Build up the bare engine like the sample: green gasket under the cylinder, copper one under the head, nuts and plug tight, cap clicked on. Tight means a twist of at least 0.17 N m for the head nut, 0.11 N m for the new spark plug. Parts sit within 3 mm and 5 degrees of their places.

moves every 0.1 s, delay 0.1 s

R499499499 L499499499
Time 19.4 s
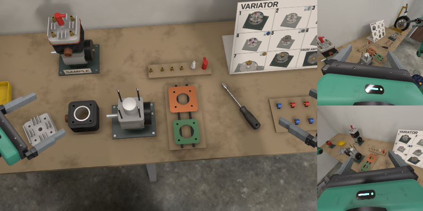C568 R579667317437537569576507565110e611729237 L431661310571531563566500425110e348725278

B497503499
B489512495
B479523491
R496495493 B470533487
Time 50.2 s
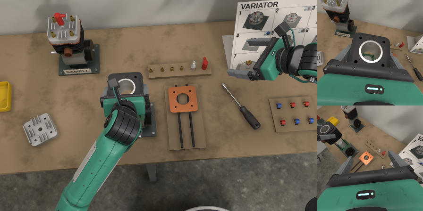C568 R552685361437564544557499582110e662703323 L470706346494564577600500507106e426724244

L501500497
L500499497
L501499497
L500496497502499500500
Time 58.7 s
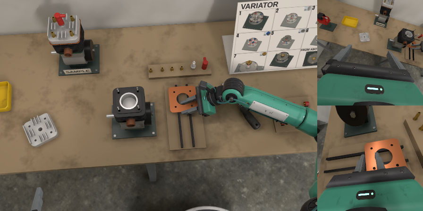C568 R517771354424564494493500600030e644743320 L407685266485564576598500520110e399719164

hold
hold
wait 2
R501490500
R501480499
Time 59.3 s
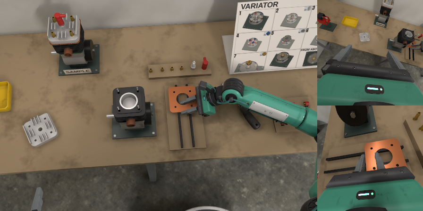C568 R517770354424564495493500600030e644743320 L407685266485564576598500520110e399719164

R501468495
R500461489
R499454485
R497451484
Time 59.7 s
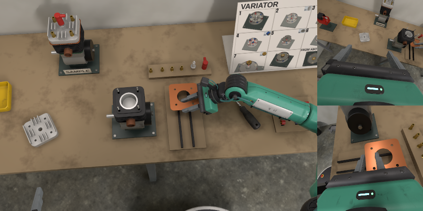C568 R517757351424564495493500600030e645739322 L407685266485564576598500520110e399719164

R494450483
R491451482
R488452482
R485452483
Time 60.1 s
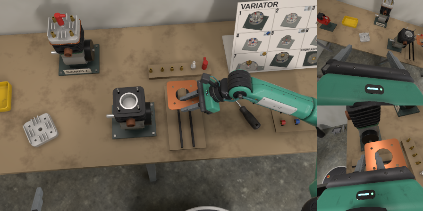C568 R514737344424565495493500600030e642733326 L407685266485564576598500520110e399719164

R480453484
R475456484
R469461486
R464464488501499501500
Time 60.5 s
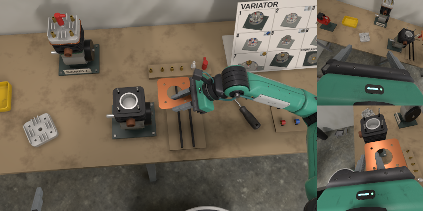C568 R504719338424565495493500600030e629729334 L407685266485564576598500520110e399719164

R461472490
R461481492
R468491495
R478497497
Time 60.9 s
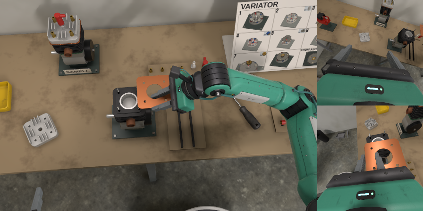C568 R488709335424564494492500600030e609725340 L407685266485564576598500520110e399719164

R490502499
R498505500
R501506500
R502505500 L501499500
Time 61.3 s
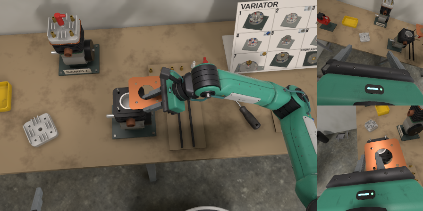C568 R483711334424564494493500600030e603726341 L407685266485564576598500520110e399719164

R501502499500500500500
R501501499
hold
hold
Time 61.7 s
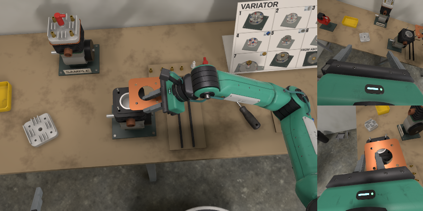C568 R483712334424564494493500600030e604727340 L407685266485564576598500520110e399719164

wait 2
R491499498
R480499497
R469499496501500500500
R467500496
